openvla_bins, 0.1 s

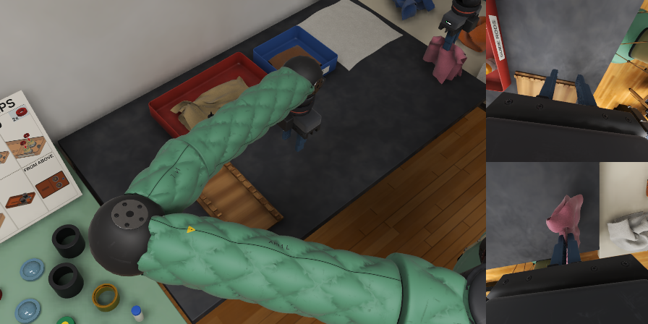R 589 -336 1430, 2 58 81, 77 -53 36, 5. L 120 -52 1199, 0 59 81, 62 63 -46, 36. Base. Camera 1091, 0 -59 -81

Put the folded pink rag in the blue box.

124 125 126 127 128 129 0 128 128 128 128 128 128 82 128 128 128
